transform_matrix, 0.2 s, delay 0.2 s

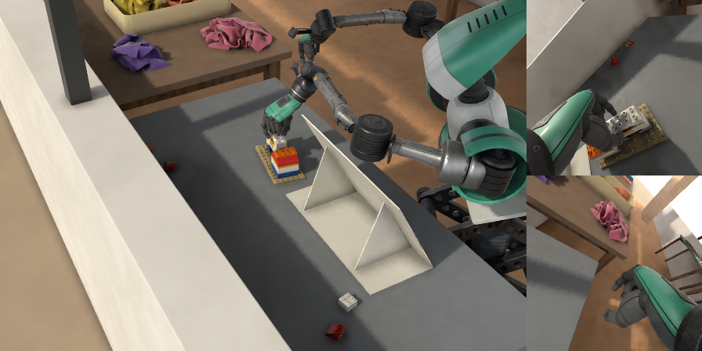R 545 -473 135, -1 0 -100, 38 -92 0, 24, tips 15 20 125, 16 74 125, 6 43 74, -10 40 66, -21 39 60. L 627 -121 90, 1 0 -100, -91 -40 -1, 21, tips 14 -23 124, 16 -72 126, 6 -45 63, -10 -43 56, -22 -42 50. Base. Camera 568 1438 1189, 5 -78 -63, -100 -7 0
right matrix: 0.923 0.384 -0.011 0.545 0.384 -0.923 0.000 -0.473 -0.010 -0.004 -1.000 0.135; gripper: 0.024; thumb: 0.015 0.020 0.125; index: 0.016 0.074 0.125; middle: 0.006 0.043 0.074; ring: -0.010 0.040 0.066; little: -0.021 0.039 0.060
left matrix: 0.405 -0.914 0.006 0.627 -0.914 -0.405 0.002 -0.121 0.001 -0.006 -1.000 0.090; gripper: 0.021; thumb: 0.014 -0.023 0.124; index: 0.016 -0.072 0.126; middle: 0.006 -0.045 0.063; ring: -0.010 -0.043 0.056; little: -0.022 -0.042 0.050
base: 0.000 0.000 0.000

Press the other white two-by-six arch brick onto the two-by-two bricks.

right matrix: 0.923 0.385 -0.013 0.545 0.385 -0.923 0.000 -0.473 -0.012 -0.005 -1.000 0.135; index: 0.016 0.073 0.125; ring: -0.010 0.040 0.065; little: -0.021 0.039 0.059
left matrix: 0.495 -0.869 0.001 0.626 -0.869 -0.495 -0.002 -0.121 0.002 0.000 -1.000 0.103; gripper: 0.017; thumb: 0.015 -0.026 0.124; index: 0.015 -0.069 0.125; middle: 0.006 -0.043 0.074; ring: -0.010 -0.040 0.066; little: -0.021 -0.039 0.060
